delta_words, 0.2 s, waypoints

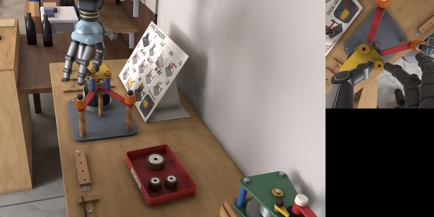R -213 521 1130, 0 100 0, -46 0 -89, 20, tips 0 -24 176, 30 94 176, 0 19 178, -30 95 177. Camera 1572, 4 51 86, 100 -7 0

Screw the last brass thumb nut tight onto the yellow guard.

R down 6 close 15t500508498i500500500m500488495r500500500
